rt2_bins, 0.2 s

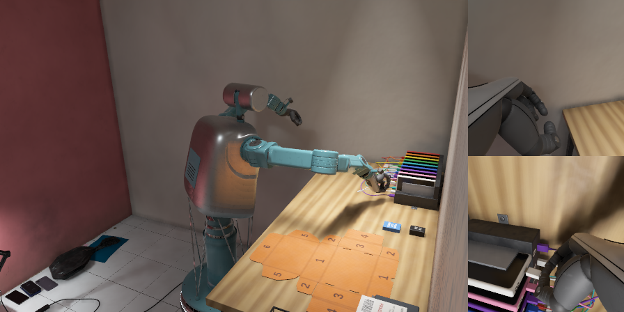R 695 -384 83, 100 5 -6, -7 8 -99, 0, tips 18 39 106, 20 49 107, 7 44 67. L 535 127 249, 48 -40 -79, -64 -76 0, 6, tips 18 -32 107, 18 -62 108, 6 -43 74. Base. Camera -482 -1618 804, 32 89 -34, 93 -35 -5

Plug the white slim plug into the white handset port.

0 130 126 128 131 130 128 253 129 132 124 129 126 125 128 128 127 128 128 128 128 128 128 240 128 128 128 128 128 128 128 128 128 128 128 128
